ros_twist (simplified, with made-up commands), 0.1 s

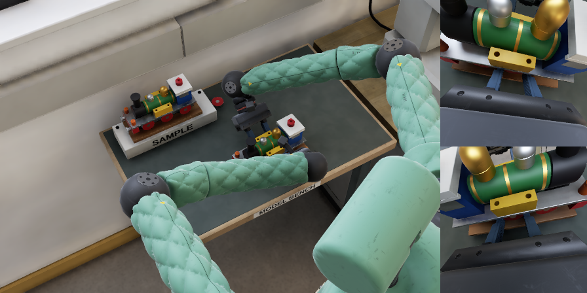R 685 -363 38, -76 14 -63, 18 98 0, 40. L 611 -350 40, 70 -13 -71, -18 -98 0, 39. Base. Camera -73 438 1552, 45 -37 -81, -67 -74 -4

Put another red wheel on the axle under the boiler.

right_twist: {linear: {x: 0.000, y: 0.000, z: 0.000}, angular: {x: 0.00, y: 0.00, z: 0.00}}
right_gripper: {position: 0.030}
left_twist: {linear: {x: 0.021, y: -0.004, z: -0.001}, angular: {x: 0.00, y: 0.00, z: 0.00}}
left_gripper: {position: 0.030}
cmd_vel: {linear: {x: 0.000, y: 0.000}, angular: {z: 0.00}}
